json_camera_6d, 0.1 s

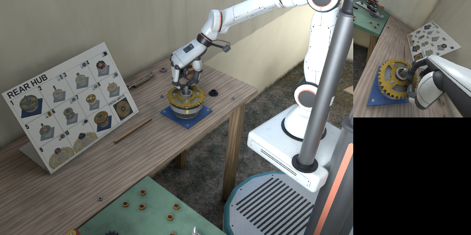R 33 -125 1504, -4 78 62, -93 20 -30, 0, tips 26 51 155, 37 76 156, 9 63 93, -14 60 83, -31 58 75. Base. Camera 957, -1 -77 -64
{"arm": {"position": [0.033, -0.125, 1.504], "rotation": [0.358, 0.589, -0.725, -0.933, 0.195, -0.303], "gripper": 0.000, "thumb": [0.026, 0.051, 0.155], "index": [0.037, 0.076, 0.156], "middle": [0.009, 0.063, 0.093], "ring": [-0.014, 0.060, 0.083], "little": [-0.031, 0.058, 0.075]}, "base": [0.000, 0.000, 0.000]}

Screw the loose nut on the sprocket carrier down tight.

{"arm": {"position": [0.035, -0.122, 1.503], "rotation": [0.359, 0.589, -0.724, -0.933, 0.199, -0.302], "gripper": 0.000, "thumb": [0.028, 0.071, 0.145], "index": [0.030, 0.061, 0.146], "middle": [0.009, 0.063, 0.092], "ring": [-0.014, 0.060, 0.082], "little": [-0.030, 0.058, 0.074]}, "base": [0.000, 0.000, 0.000]}
